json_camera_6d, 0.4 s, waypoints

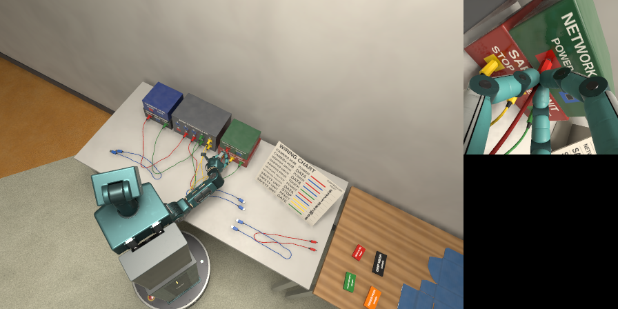R -43 -1 1725, 42 -56 72, 88 4 -48, 3, tips 0 -10 152, 7 4 151, -10 6 151. Base. Camera 2449, 8 -46 -88
{"arm": {"position": [-0.043, -0.001, 1.725], "rotation": [-0.242, -0.828, -0.506, 0.876, 0.038, -0.480], "gripper": 0.003, "thumb": [0.000, -0.010, 0.152], "index": [0.007, 0.004, 0.151], "middle": [-0.010, 0.006, 0.151]}, "base": [0.000, 0.000, 0.000]}

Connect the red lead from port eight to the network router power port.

{"arm": {"position": [-0.042, -0.004, 1.722], "rotation": [-0.241, -0.829, -0.505, 0.877, 0.038, -0.479], "gripper": 0.000, "thumb": [0.000, -0.005, 0.150], "index": [0.003, 0.002, 0.149], "middle": [-0.004, 0.003, 0.149]}, "base": [0.000, 0.000, 0.000]}
